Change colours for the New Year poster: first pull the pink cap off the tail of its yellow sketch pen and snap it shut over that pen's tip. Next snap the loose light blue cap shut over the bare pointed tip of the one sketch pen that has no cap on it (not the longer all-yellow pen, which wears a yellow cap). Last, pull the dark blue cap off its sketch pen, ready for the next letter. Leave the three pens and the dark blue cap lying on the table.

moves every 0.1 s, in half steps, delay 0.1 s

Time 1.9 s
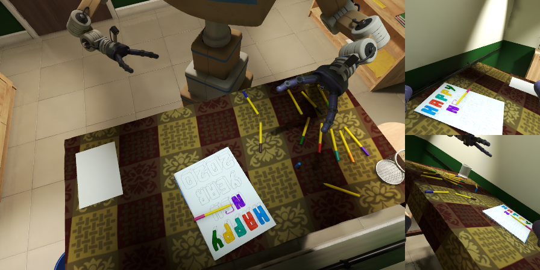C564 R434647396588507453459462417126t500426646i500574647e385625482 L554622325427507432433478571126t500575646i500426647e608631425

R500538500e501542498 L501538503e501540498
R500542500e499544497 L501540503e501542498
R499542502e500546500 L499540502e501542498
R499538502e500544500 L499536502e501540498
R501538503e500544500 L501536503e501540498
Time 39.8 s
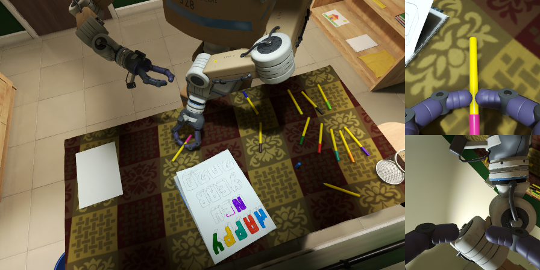C564 R465630357585518451532557576025t500479630i500520631e382624443 L469682327467574442413500550002t500511631i500492632e535600348

Lt500504500i500496500
Lt500506500i500493500
Lt500507500i500490500
Li500492499
hold
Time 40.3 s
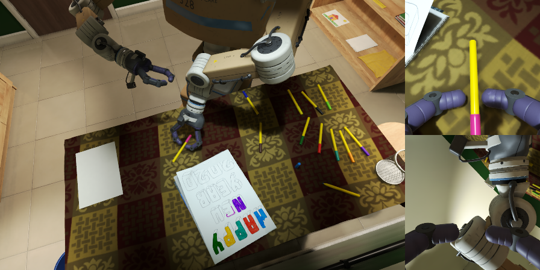C564 R465630357585518451532557576025t500479630i500520631e382624443 L469682327467574442413500550017t500518631i500484632e535600348

Li500498499
hold
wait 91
L503474503t500499499i500501500
L506450507
L508428512t500499500
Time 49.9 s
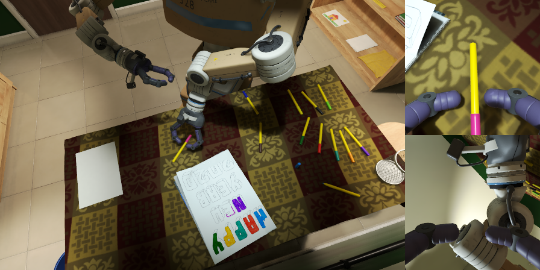C564 R465630357585518451532557576025t500479630i500520631e382624443 L469679327466574442413500550021t500519630i500481631e535599348

L512422509i500501500
L526440489506492500500
L546468464512482503500
L572480442516474504500
L592478429519468505500
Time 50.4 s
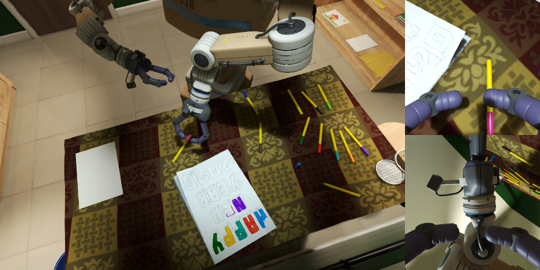C564 R465630357585518451532557576025t500479630i500520631e382624443 L477665323470577444409496542019t500518630i500483630e541589347

L601480428522464504500
L600482432522464504500
L598484437520464504500
L602486441518462503500
L603488446516460502500
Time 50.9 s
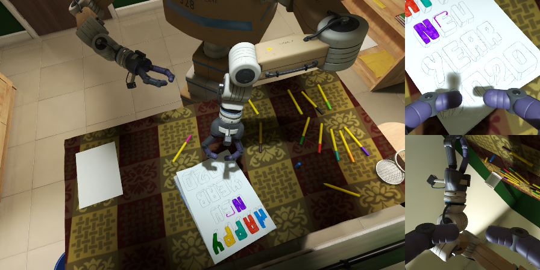C564 R465630357585518451532557576025t500479630i500520631e382624443 L504661304484586452401486508019t500518630i500483630e565587345

L603490450514460501500e538484508
L604494455514460501500e527478508
L603496461513460499500
L604500464511460498500
L604502470511460498500e514500503
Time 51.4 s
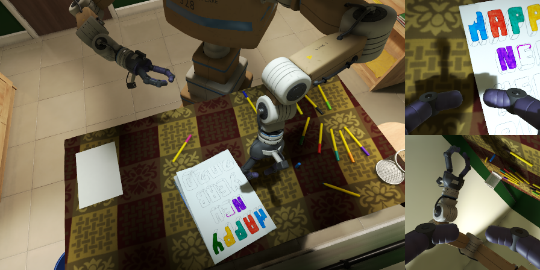C564 R465630357585518451532557576025t500479630i500520631e382624443 L534660292499592462406486469019t500518630i500483630e577584347

L606504475510460497500e509494504
L607506480508458497500e507498503
L607510484507458494500
L608512488507458494500
L610514494505458493500
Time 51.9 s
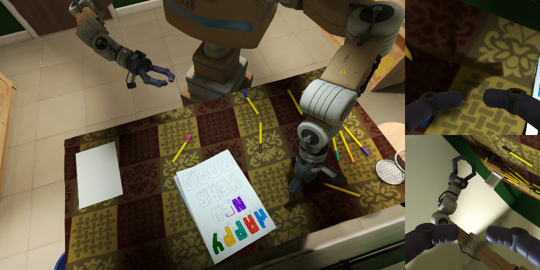C564 R465630357585518451532557576025t500479630i500520631e382624443 L563663285513595473425492435019t500518630i500483630e581584348

L612518499505458493500
L611520503503460493500
L607522506502460490500
L590518507502466490500
L565512508500476494500
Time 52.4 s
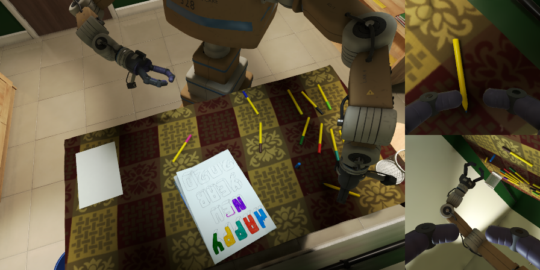C564 R465630357585518451532557576025t500479630i500520631e382624443 L594670285527595485455499411019t500518630i500483630e582590347

L536506508498488495500
L510500506
hold
L498496506500500500500
hold
